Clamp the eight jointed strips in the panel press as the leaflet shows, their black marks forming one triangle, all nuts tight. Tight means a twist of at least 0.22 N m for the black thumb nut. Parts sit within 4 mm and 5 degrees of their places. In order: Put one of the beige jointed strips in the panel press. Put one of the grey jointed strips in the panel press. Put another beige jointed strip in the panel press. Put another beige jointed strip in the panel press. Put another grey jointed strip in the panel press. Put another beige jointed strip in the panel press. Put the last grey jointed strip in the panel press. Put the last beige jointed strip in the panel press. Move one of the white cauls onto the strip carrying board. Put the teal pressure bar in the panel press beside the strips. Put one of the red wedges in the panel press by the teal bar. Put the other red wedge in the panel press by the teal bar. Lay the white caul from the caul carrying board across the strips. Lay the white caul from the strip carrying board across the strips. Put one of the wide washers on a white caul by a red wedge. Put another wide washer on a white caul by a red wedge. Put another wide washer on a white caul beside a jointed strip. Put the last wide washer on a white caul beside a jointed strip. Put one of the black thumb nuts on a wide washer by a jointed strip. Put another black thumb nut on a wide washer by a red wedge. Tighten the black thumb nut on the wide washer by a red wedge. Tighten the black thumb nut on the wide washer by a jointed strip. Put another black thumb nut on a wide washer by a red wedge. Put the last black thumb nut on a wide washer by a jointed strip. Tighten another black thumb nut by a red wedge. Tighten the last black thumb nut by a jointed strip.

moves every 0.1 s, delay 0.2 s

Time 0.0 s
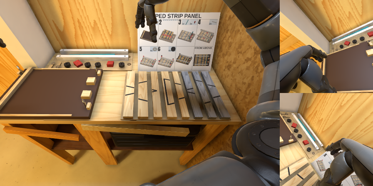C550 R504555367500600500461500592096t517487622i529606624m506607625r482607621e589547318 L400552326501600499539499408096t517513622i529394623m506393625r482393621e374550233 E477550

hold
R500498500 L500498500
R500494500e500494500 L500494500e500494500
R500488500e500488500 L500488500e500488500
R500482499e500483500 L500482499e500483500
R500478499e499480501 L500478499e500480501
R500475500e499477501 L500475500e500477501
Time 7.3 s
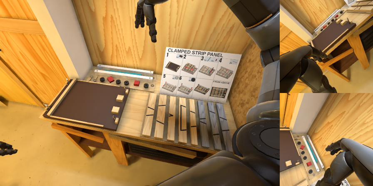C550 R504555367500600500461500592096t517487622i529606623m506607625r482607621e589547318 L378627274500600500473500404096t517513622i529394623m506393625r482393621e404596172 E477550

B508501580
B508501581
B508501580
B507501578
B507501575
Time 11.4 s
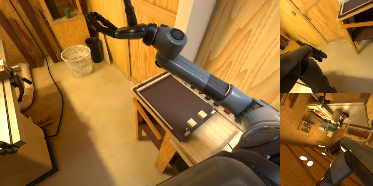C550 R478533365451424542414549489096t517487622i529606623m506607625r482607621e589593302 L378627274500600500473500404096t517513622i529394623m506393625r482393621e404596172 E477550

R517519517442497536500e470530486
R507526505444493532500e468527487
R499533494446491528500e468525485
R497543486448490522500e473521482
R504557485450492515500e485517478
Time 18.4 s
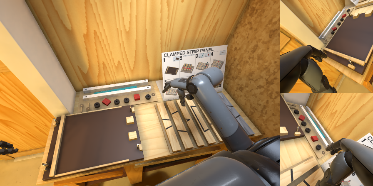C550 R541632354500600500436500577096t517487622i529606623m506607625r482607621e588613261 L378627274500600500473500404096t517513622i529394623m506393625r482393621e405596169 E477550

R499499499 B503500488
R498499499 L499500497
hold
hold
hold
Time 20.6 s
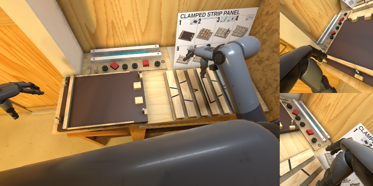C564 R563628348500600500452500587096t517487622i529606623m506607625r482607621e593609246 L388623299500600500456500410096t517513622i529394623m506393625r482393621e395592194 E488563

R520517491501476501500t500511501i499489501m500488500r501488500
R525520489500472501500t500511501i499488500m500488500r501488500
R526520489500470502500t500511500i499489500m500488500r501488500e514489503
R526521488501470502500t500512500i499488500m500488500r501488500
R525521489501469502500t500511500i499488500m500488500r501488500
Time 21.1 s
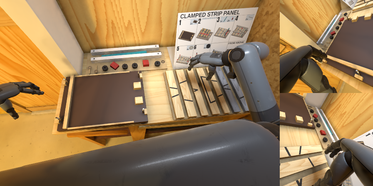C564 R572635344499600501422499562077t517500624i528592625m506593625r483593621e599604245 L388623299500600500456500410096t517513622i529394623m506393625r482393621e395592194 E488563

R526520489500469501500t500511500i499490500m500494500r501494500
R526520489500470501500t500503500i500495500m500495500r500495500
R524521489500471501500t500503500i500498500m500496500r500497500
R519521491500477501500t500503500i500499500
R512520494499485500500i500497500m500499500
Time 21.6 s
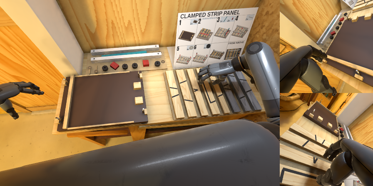C564 R586647338495600500401495509050t517513624i526578625m506580625r484580621e605599251 L388623299500600500456500410096t517513622i529394623m506393625r482393621e395592194 E488563

R506512497499492500500t500513498i499492499m500497499r500499500
Rt500502500i500499500m500499500
Rt500498500i500503500
Rm500501500
R500501500m500501500
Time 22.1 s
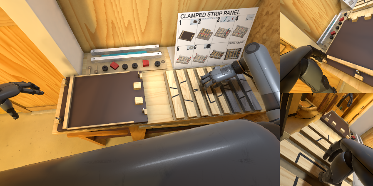C564 R591654335494600498401493489038t517521623i526573625m506576624r485578621e606597257 L388623299500600500456500410096t517513622i529394623m506393625r482393621e395592194 E488563

hold
hold
hold
R500508500
R501516501
R502519501500499499500
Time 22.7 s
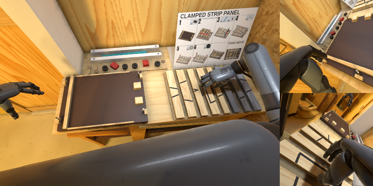C564 R591654335494600498401494489045t517516624i526577625m506577624r485578621e606597257 L388623299500600500456500410096t517513622i529394623m506393625r482393621e395592194 E488563

R502517501
R501511501
Rt500503500i500497500m500498500r500497500
Rt500505500i500495500m500496500r500495500
Rt500505500m500496500r500495500
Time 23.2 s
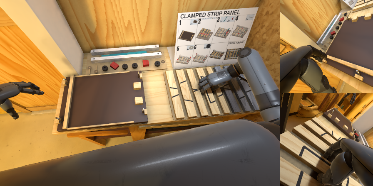C564 R592662336494600498401494488045t517516624i526577625m506577624r485578621e604599259 L388623299500600500456500410096t517513622i529394623m506393625r482393621e395592194 E488563

Rt500505500i500495500m500495500r500495500
Rt500499500i500500499m500496500r500499500
Rt500504499i500498499m500501500r500499500
Rt500510498i500495499m500499499r500498499
Rt501517497i499492499m500498499
R500498500m500497499r500497499
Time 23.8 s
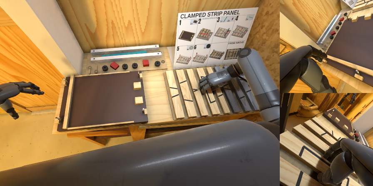C564 R592662336495600498401494488037t517520623i526573624m506573624r485573621e604599259 L388623299500600500456500410096t517513622i529394623m506393625r482393621e395592194 E488563

R498484500t501516497i499492499m500496499r500498500
R493469500i499491499
R476465498
R456470495r500497499
R442479494
R437486494
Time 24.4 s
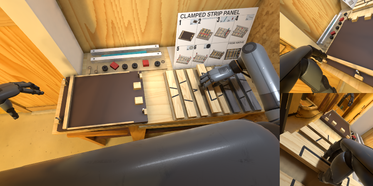C564 R587652336495600498401495488036t517521623i526573625m506573624r485573621e606597256 L388623299500600500456500410096t517513622i529394623m506393625r482393621e395592194 E488563

R436489494
R436490494e486513503
R436491494e483514506
R436492494
R435495494
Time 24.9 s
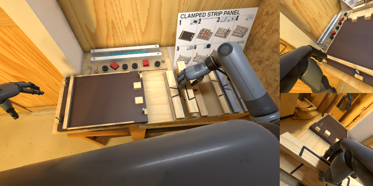C564 R557644333496600498401495488036t517521623i526572625m506573624r485573621e601602255 L388623299500600500456500410096t517513622i529394623m506393625r482393621e395592194 E488563

R434497494
R435498493
R436499493e472514517
R435499493e468514518
R435499493e466512519
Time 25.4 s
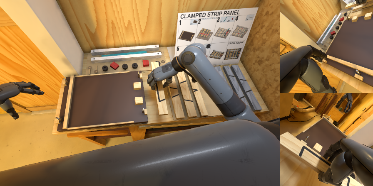C564 R522641329495600498401495488036t517521623i526572625m506573624r485573621e591609263 L388623299500600500456500410096t517513622i529394623m506393625r482393621e395592194 E488563

R435500494e464509519
R435500494e462507519
R436501494e460505518
R436502493e458503516
R435503493e460498520
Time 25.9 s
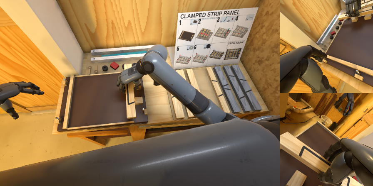C564 R483641325495600498401495488036t517521623i526572625m506573624r485573621e571615274 L388623299500600500456500410096t517513622i529394623m506393625r482393621e395592194 E488563

R435504494e465491528
R436505494e470483536
R436506495e470475541
R437506495e465469540
R440506496e458474525
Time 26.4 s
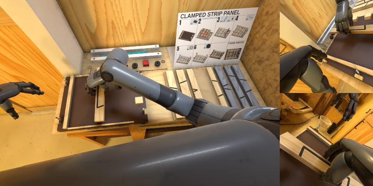C564 R447642321496600498401495488036t517521623i526572625m506573624r485573621e551611288 L388623299500600500456500410096t517513622i529394623m506393625r482393621e395592194 E488563

R455512497e463486507
R472518497t502515497i499491498r500498500e475495497
R489513499e489499495
hold
R502501502
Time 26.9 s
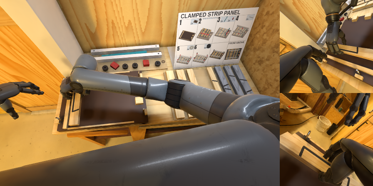C564 R420648318496600498401496488036t517521623i526572625m506573624r485573621e532600299 L389623299500600500456500410096t517513622i529394623m506393625r482393621e395592194 E488563

hold
hold
hold
hold
R502508502500499501500
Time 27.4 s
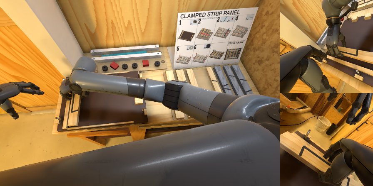C564 R419650318495600498401495488035t517521623i526572625m506573624r485573621e530600298 L388623299500600500456500410096t517513622i529394623m506393625r482393621e395592194 E488563

R502516503499499501500
R501518502
R500515500499500500500t501512498i500493499m500497500
R500508499t500504500i500498500m500499500r500499500
Rt500499500i500501500m500501500r500501500
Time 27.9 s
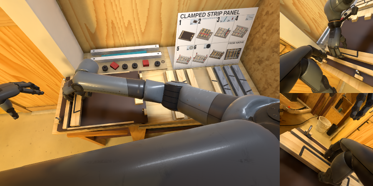C564 R419655319494600497401494488035t517521623i526572625m506573624r485573621e529601297 L388623299500600500456500410096t517513622i529394623m506393625r482393621e395592194 E488563

R501501500t500499500i500501500m500502500r500502500
Rt500498500i500502500m500502500r500502500
Rt500498500i500502500m500503500r500503500
Rt500497500i500503500r500503500
Ri500503500m500501500r500503500
